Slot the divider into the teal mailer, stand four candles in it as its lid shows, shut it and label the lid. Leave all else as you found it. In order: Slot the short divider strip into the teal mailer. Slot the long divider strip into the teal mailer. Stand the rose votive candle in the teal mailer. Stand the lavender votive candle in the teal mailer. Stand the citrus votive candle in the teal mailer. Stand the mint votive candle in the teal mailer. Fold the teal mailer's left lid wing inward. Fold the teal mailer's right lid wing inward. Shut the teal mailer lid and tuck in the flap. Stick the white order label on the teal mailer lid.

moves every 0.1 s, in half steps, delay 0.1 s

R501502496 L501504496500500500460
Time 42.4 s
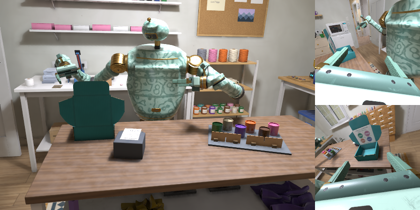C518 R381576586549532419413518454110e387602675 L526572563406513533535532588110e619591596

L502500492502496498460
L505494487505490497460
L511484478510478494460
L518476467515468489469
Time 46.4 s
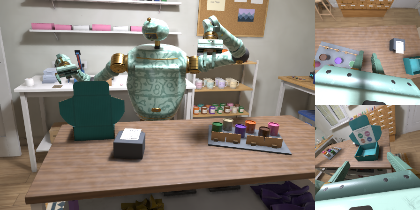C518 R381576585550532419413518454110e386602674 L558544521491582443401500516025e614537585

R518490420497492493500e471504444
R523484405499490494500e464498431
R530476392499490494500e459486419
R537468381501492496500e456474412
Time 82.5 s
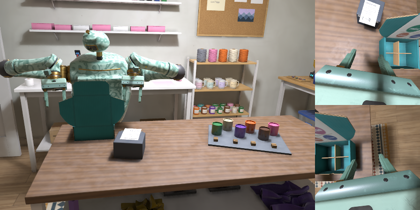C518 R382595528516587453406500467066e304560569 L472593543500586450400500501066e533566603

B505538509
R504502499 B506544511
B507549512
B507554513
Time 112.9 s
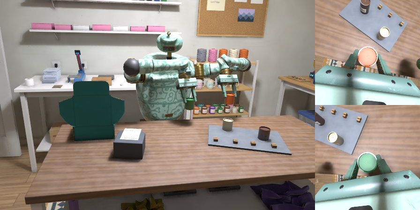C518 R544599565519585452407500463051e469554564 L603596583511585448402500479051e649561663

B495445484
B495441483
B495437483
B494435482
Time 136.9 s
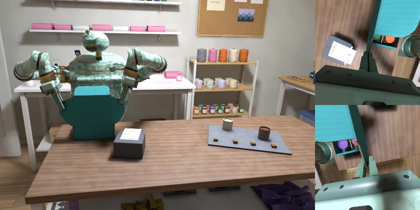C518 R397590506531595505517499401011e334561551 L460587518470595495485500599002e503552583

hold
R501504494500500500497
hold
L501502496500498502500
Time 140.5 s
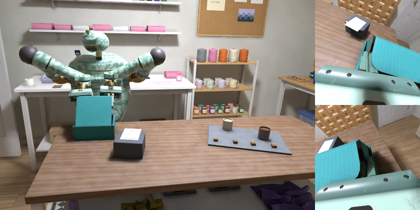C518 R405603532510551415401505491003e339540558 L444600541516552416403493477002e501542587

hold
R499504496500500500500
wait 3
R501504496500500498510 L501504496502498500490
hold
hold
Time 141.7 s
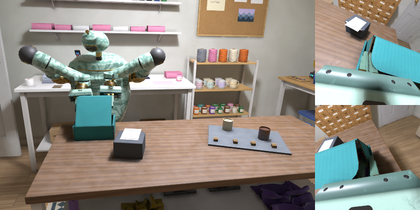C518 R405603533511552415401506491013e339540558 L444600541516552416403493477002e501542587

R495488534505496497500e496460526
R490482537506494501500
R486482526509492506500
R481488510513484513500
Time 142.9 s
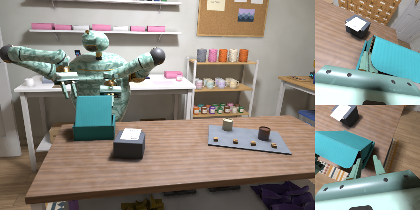C518 R397586534537582455431492428046e307541571 L444600541516552416403493477002e501542587

R534474493516434510500
R541490499516434510500
R548498505516436512500
R550506507514438509500
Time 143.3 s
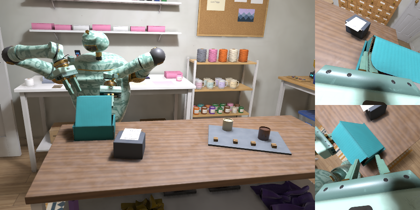C518 R405580534544589487473499404047e313542567 L444600541517552416403493477002e501541587

R547516509512444509500
R541524507511452507500
R536532506507466504500
R524534503505478503500
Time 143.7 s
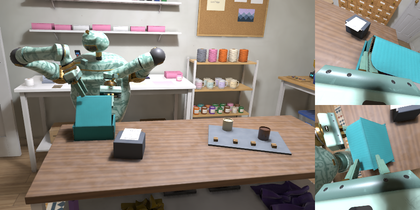C518 R414583536539591512511508401047e327544559 L444600541516552416403493477002e501541587

R513526499
R507518497 L501504496502500502511
R505516497500500500500
hold
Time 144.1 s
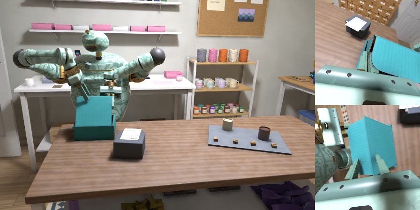C518 R416586537537591517518511402047e332545557 L444601541516552416403493477012e501542587

hold
R501512494 L496498499502500500500
L496494507e489472512
L496488518502500500500e485458519
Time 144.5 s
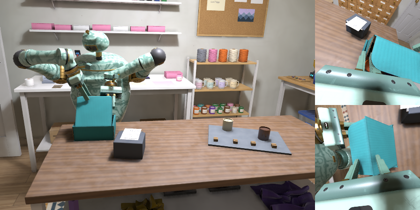C518 R417587537537591518518511402047e332546557 L444601541516552416403493477013e501542587

L495480530504500501500e486452526
L498478534506502499500
L506482528513510497500
R502514492494500501500 L520488513520518492500
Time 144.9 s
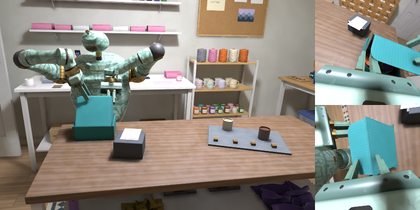C518 R417587537537591518518512402047e332546557 L444597548515555418403495478013e500535590

R501516494488500499500 L536492496530526486500
R500514498480502498500 L551494485534532485500
R498516500466502495500 L565490474533536491500
R498516502457500492500 L580488465529534498500
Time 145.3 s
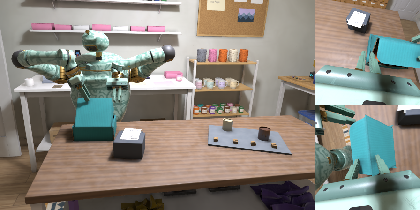C518 R417589537538592508518501402047e330546557 L452594547505571429400507499013e515538600

R500520502451500491500 L590488457524530503500
R500526502451500491500 L586492456519526506500
R500534502455500492500e469484522 L567496466513520505500
R500542502461502493500 L542500479508512502500
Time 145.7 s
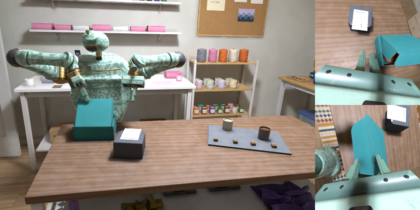C518 R416593538544586475517464408047e322545561 L470591539489581443402501521013e532549613

R499548504466500495500 L519502488
R499550504471500493500
R497546505475502494497
R496538507476502497509
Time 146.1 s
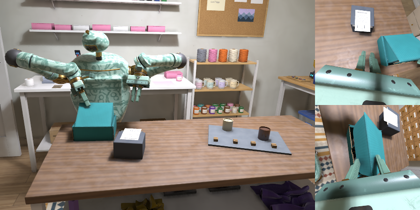C518 R416602540549574454515441420046e319545562 L474591538486583445403501525013e534551615

R496530509482502498500
R498524510
R498520508506500501500
R498516508516500503504e499488506
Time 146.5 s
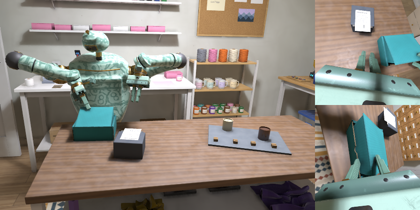C518 R416607543550569447513433427046e321548560 L474591537487583445403501525013e534551615

R498512508521500505500
R498512508521500505504
R498516508520500504500
R498520508514500503506
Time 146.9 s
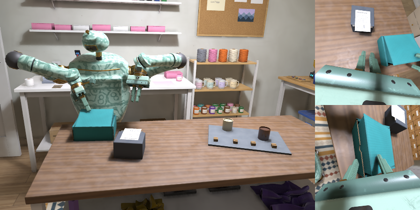C518 R415609545547577457515445418055e320547560 L474591537487582445403501525013e534551615

R498520508510500502500
R499520506
R499516504504500501500
R500512502
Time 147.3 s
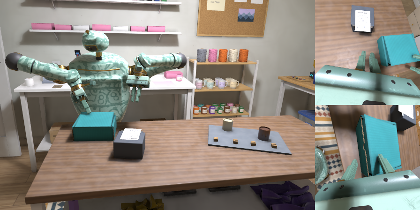C518 R415613547546580461516450415061e320549559 L474591537487583445403501525013e534551615

hold
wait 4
L498504498
hold
hold
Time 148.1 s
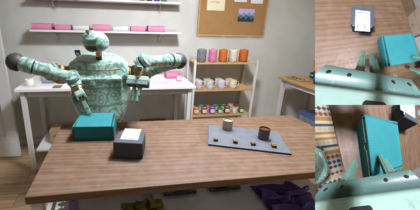C518 R415614547546580462516450415061e320550559 L474591538487583445403501525013e534551615

L500502498
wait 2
R500508498
R502512498502500498500
R502514498
R502514498
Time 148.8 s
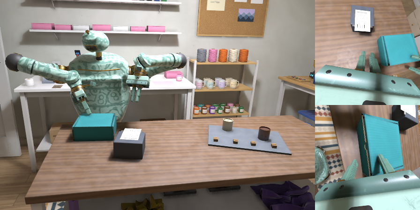C518 R415614547547580462516450415061e320550559 L474591538487582445403501525013e534551615

R502514498500498500500
R502514498
R502514498
R502514498502500498500
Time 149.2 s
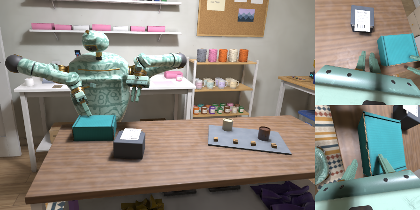C518 R415617548547580462516450415061e321552558 L474591538487583445403501525013e534551615

R502512498
R502516498502498498500
R501502496502498500500
R501502496
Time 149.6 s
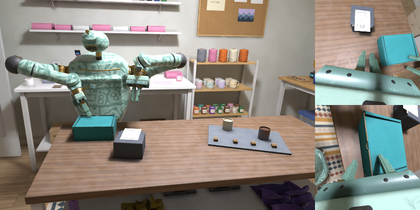C518 R415617548549579462515449415062e320553558 L474591538487582445403501525013e534550615

hold
hold
hold
hold
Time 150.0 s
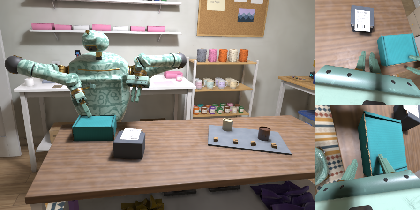C518 R415617547548579463516450415061e320553558 L474591538487582445403501525013e534551615

R500492498 L507504489502502509500
R498478498 L513504478504504519500
R490456490504504499500 L522502464507506534500
R479440477507510497500 L529502453508508545519
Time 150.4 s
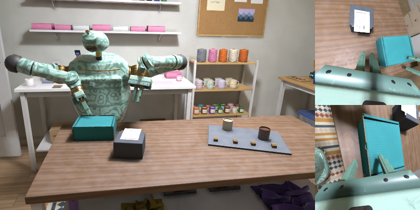C518 R415614548548580463516451414061e319552559 L476591535477582447404491526013e535553616

R463432457514522493500 L535502444509508553500
R450434438521532490460 L538502441510508556500
R443444424527542488460 L538502441512510558500
R441452417532546487460e465492529 L538502441512510558500
